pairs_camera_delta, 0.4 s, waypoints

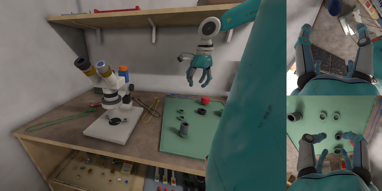R 249 -62 496, 3 86 51, 85 -29 44, 55, tips 0 -34 123, 34 0 124, 0 34 123, -34 0 123. L -420 -69 -198, 3 92 38, 36 -36 86, 126, tips 0 73 123, 73 0 123, 0 -73 123, -73 0 123. Base. Head -53 24. Camera 342, 0 -91 -41

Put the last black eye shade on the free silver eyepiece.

R: position x=+80 y=+115 z=+83 rotation rx=-6.2 ry=-1.1 rz=+1.5 grip=+1 thumb thumb_x=+0 thumb_y=+0 thumb_z=+0 index index_x=+0 index_y=+0 index_z=+0 middle middle_x=+0 middle_y=+0 middle_z=+0 ring ring_x=-1 ring_y=+0 ring_z=+0 | L: position x=-1 y=+0 z=+0 | base forward=+0 left=+0 turn_left=+0.0
